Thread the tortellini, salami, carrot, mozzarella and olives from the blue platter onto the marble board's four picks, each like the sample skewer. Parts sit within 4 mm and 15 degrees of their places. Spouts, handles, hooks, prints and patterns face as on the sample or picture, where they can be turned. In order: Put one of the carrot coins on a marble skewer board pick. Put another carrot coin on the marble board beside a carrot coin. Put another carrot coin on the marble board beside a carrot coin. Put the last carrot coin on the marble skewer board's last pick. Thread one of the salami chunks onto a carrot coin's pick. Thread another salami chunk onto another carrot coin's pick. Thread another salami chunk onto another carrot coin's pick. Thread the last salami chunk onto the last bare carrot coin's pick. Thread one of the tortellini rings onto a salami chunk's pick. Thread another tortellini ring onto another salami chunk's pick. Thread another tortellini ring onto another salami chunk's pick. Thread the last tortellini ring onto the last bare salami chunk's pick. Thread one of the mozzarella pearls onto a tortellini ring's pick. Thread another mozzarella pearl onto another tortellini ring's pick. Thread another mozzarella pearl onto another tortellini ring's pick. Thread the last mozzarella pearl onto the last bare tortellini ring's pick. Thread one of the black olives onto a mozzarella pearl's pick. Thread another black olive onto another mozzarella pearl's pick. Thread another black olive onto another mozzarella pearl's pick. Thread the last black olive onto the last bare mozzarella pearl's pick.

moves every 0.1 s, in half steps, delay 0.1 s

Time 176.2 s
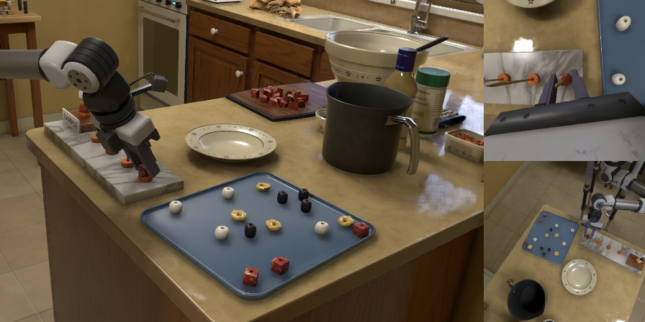C525 R461610469530588535575500434029e359575478

hold
hold
hold
hold
R497486498
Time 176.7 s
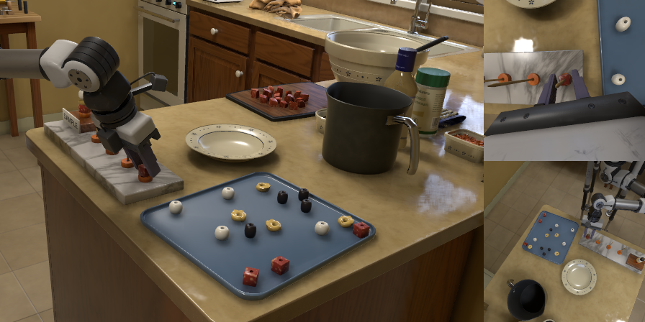C525 R461610469530588535575500434029e359575478

R494470491500498500500e500490500
R488462472500492500500
R488464450500488500500
R508472432500484500500
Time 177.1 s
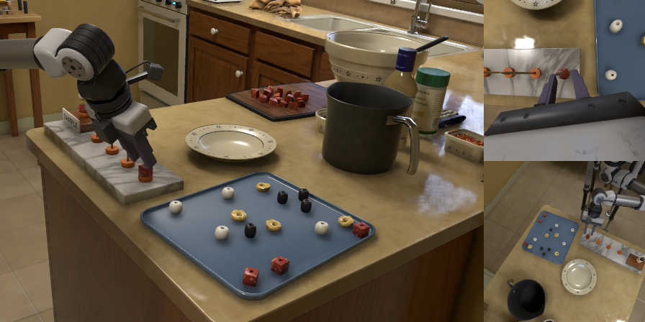C525 R459604465529588537578500437029e360573478

R532484422500478500500
R552500424500476500500
R563512429500474500500
R568518433499474502500
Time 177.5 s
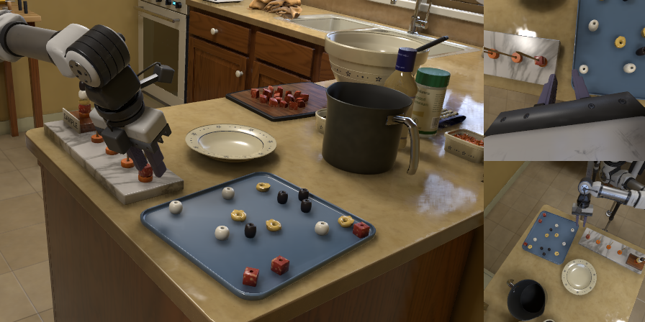C525 R467602449523588541587500450029e378560479

R568518433499474502500
R569516431500476500500e633476470
R566514429500478500500e625484463
R564512428500480500500e617486454
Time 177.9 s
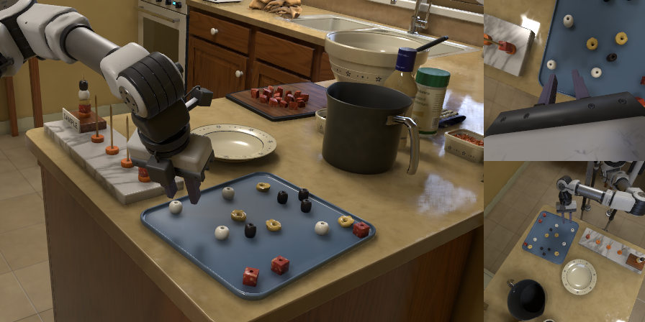C525 R482605434515588545595501468029e407552474

R564510425498486499500e607494450
R565508423499492497500e601500446
R563506422
R559504424500500500500
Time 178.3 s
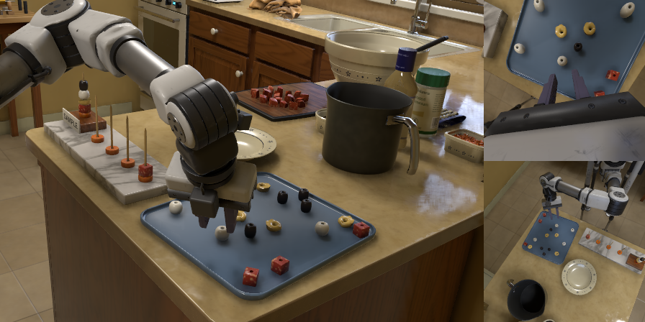C525 R494607420511588546597500477029e431550464

R553504430
R539504447
R527502465
R514500483
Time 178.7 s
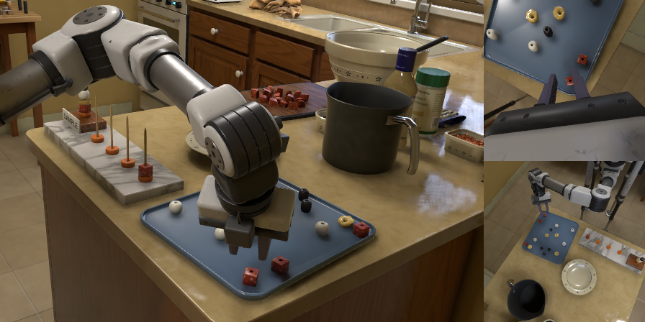C525 R506608405510588546597500477029e446551452

hold
hold
hold
R499512502
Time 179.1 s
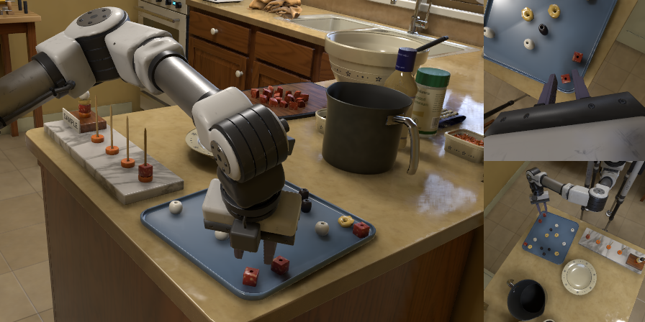C525 R507608403511588546597500477029e448551450

R497522501
R497528501
R500530500
R500526500
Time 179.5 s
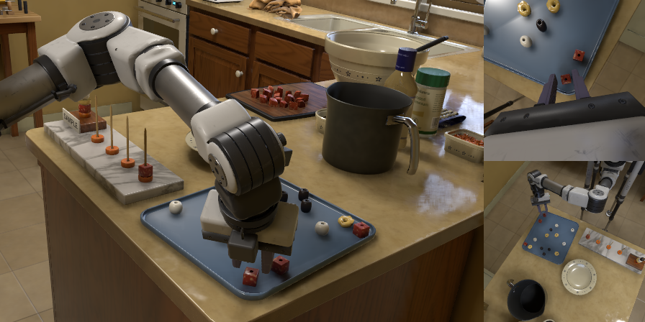C525 R507612403511588546597500477029e449552450

R500518500500500500495
R500508500
R500504500
hold
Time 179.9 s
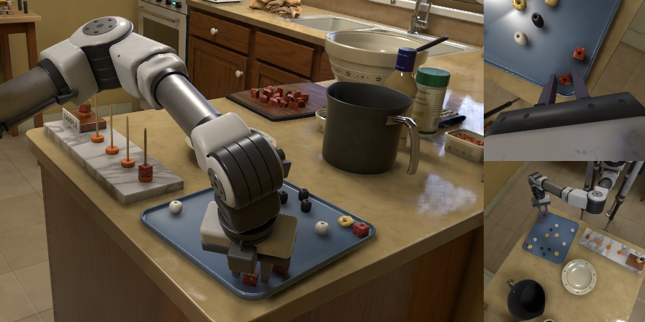C525 R507616403511588546597500477029e449554450

hold
R500500500500500500495
hold
R500500500500500500495
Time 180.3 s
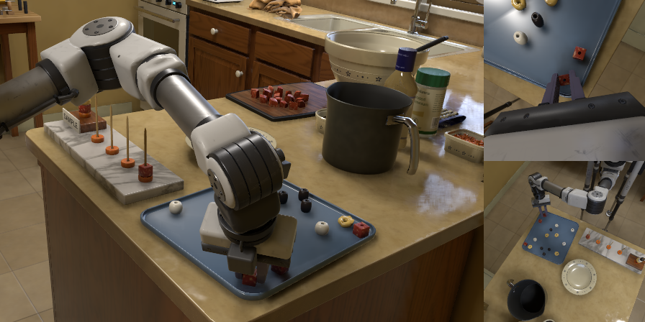C525 R507616403511588546597500477019e449554451

hold
R500500500500500500495
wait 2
R500480500
R498460503
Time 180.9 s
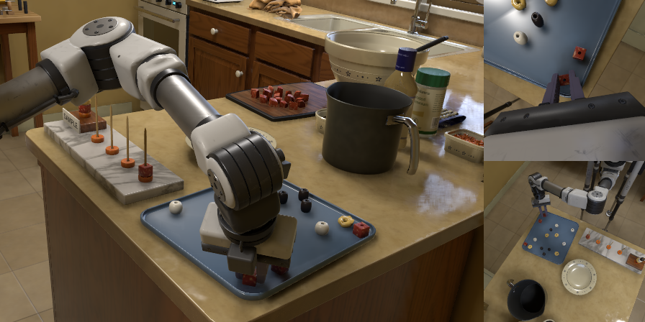C525 R507616403511588546597500477018e449554451

R486444517500504500500
R473436535500510500500
R460440555500516500500e429478550
R448450569500518500500e414490562
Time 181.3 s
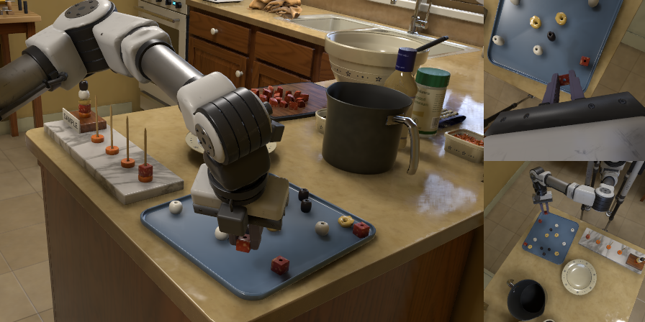C525 R503603408513588545596500472018e443549454

R442458577500520500500
R441462578500522500500
R439466577500522500500
R439470577502522501500
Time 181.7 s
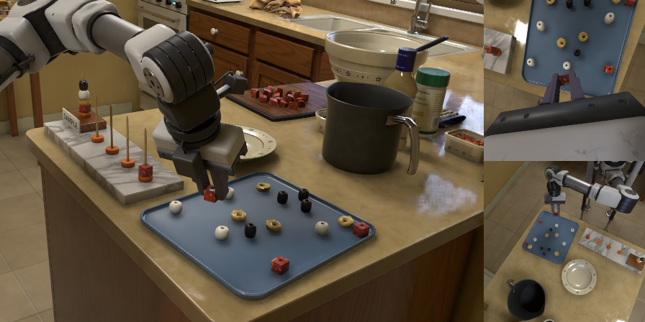C525 R491594425521588542590499457018e422547467

R441474578502522501500e389532545
R440474580500522500500e386542538
R439476582500520500500e381540528
R437476581500518500500e371516508
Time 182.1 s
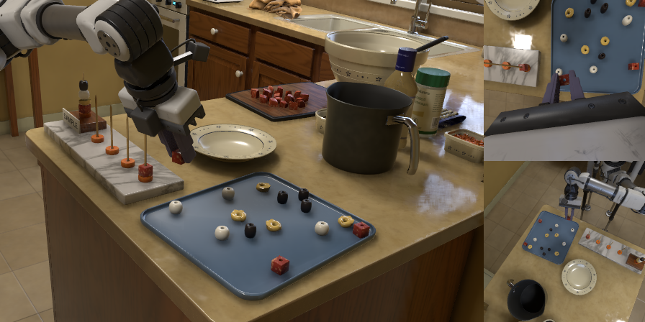C525 R477588442528588538582499442018e397554477

R438478579502514501500e377514498
R437480581502510501500
R436486582e395524486
R436488582e395510476
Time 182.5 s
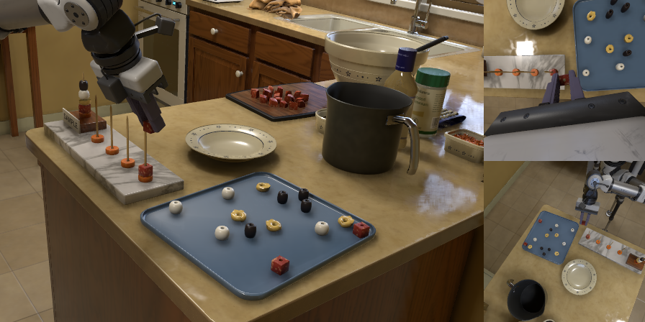C525 R464584459531588536576500435018e371559478

R438492579e409518476
R443500575
R457508558
R472510537
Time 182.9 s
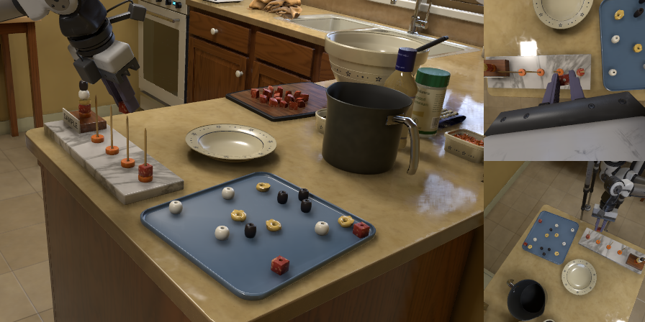C525 R451583476531588536576500435018e352564473

R486508517
hold
hold
hold
R507500505
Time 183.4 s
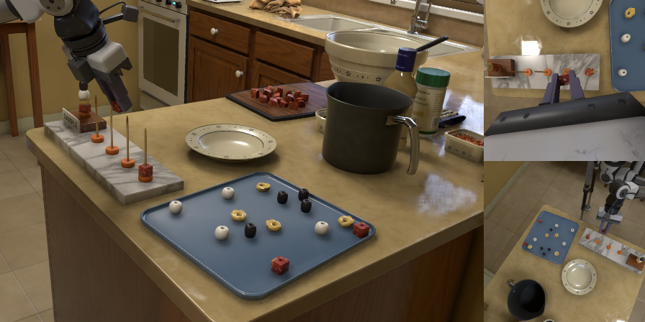C525 R448584480531588536576500435018e347567472

R512502511
R513506514
R511508512
R506508509
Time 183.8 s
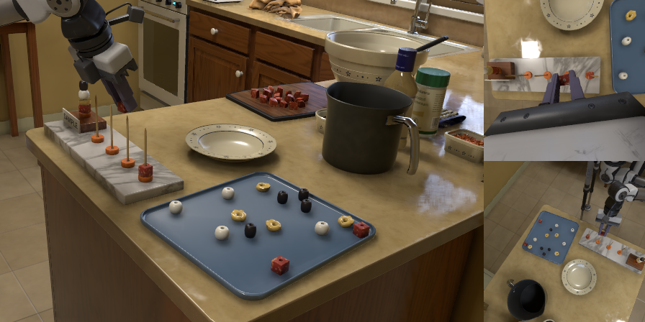C525 R450585482530588536576500435018e349567473

R502510504
R502514501
R500520500
R500532500
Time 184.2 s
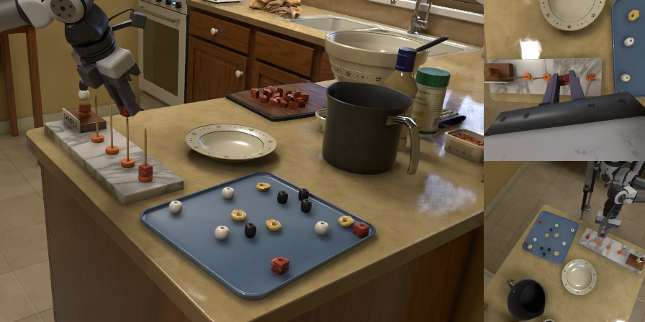C525 R451588483530588536576500435018e349569473

R500544500
R500554500
R500556500497502501500
R500556500
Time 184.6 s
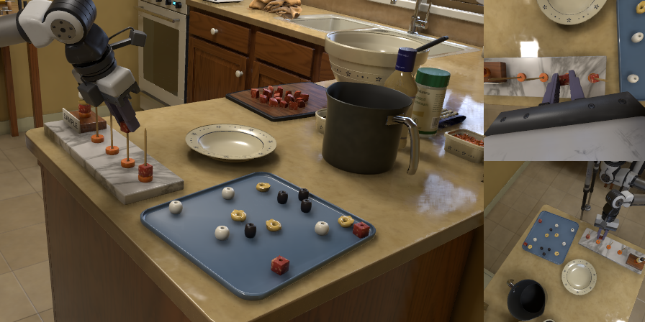C525 R451595483531588536576500435018e348573473

R500556500
R500556500
R500554500
R499540502
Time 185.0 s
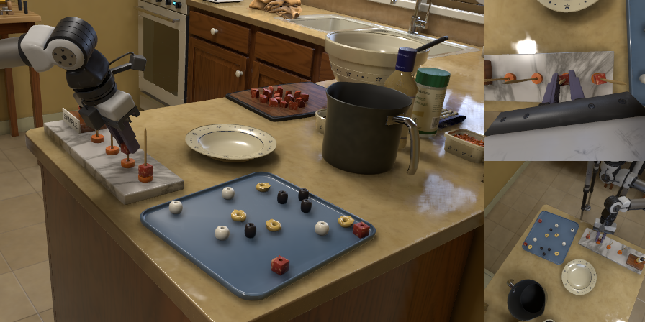C525 R451607483531588535575500434018e346579473

R500524500500500500511
R500506500
R500500500
R500498500
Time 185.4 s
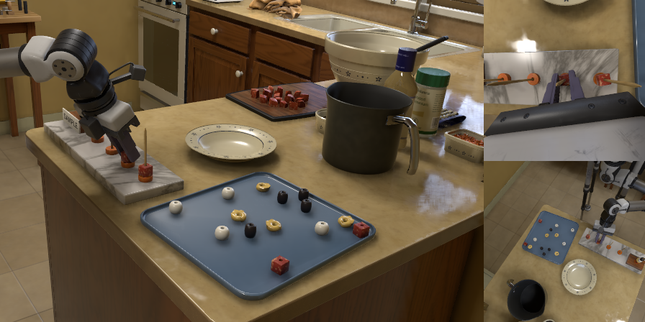C525 R451610483531588536575500434025e345581473

hold
hold
hold
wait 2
R495484497
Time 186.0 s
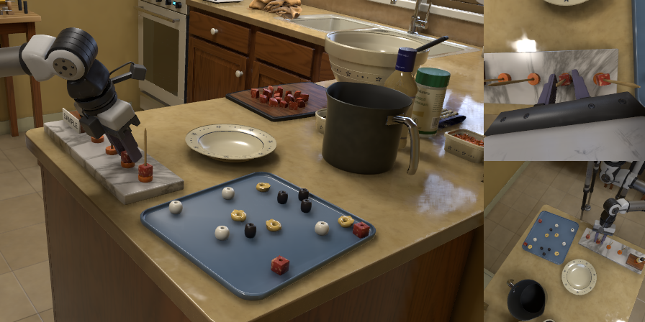C525 R451610483531588535575500434029e345581473

R492468487
R489458466
R493458444
R513464424
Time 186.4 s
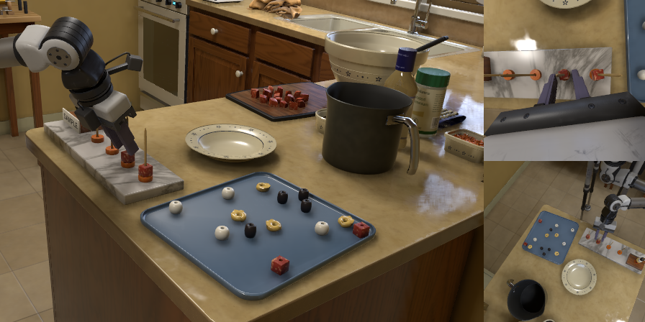C525 R449604479531588535575500434029e345577472

R537472414499502502500e566456524
R557484413
R570496420
R576504426500502500500
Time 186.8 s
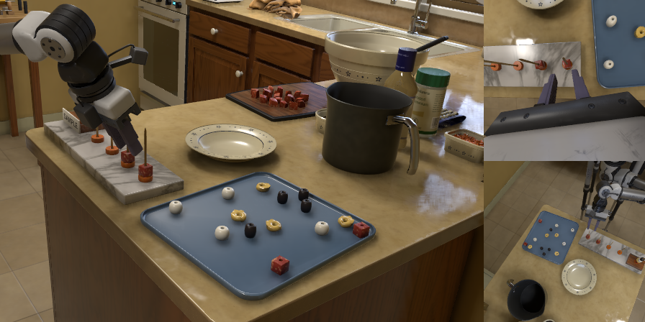C525 R456598462531588535575500434029e357568476

R580508429
R583510433500502500500
R584512434500504500500
R585514437
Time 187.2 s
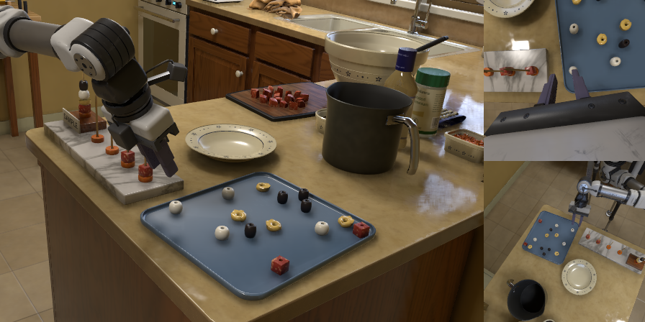C525 R473599446531588535574500433029e382558479

R585514437e616486483
R586514435498502499500
R586514435
R584514434500502500500
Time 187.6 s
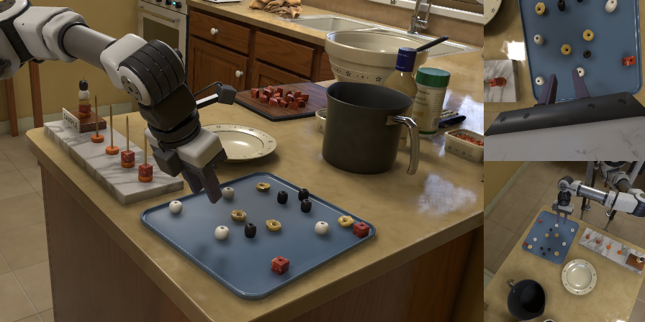C525 R492602432532588534573500432029e408554475

R581514435500504500500
R580514436
R574514439
R556510451
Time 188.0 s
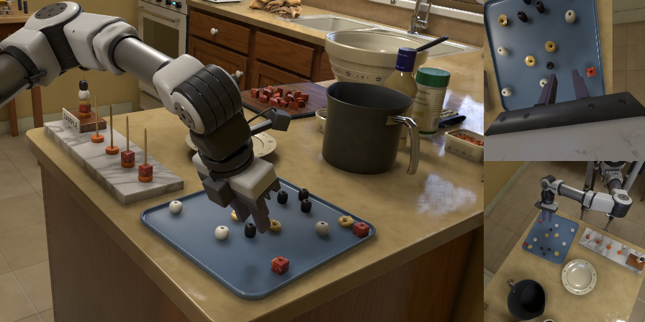C525 R510605418532589534572500431029e430553465

R534506468
R517502485
R505500496
hold
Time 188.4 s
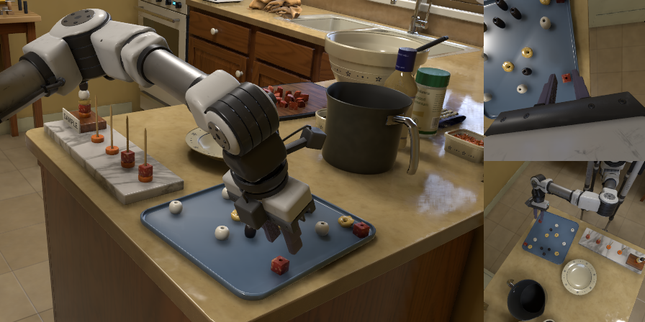C525 R518607411532589534572500431029e440553459

hold
R499510502
R497522501501498498500
R497528501
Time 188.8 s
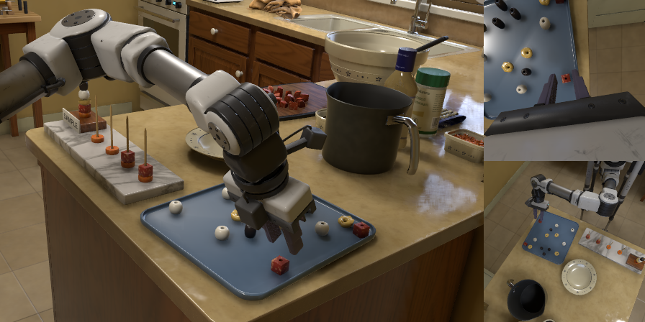C525 R518607411532588533572500431029e440554459

R498528499
R500524500
R500518500499500502495
R500510500
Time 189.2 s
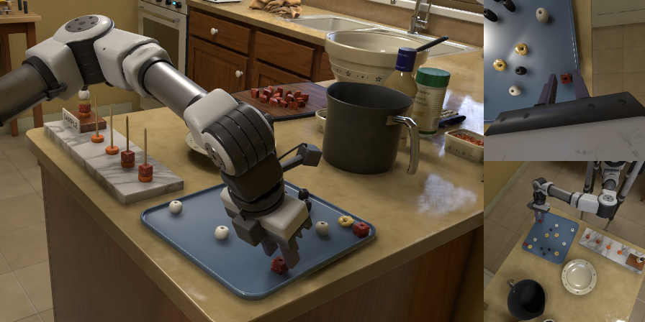C525 R518613411533588534573500431029e441556460

R500504500500500500500
hold
R500500500500500500495
hold
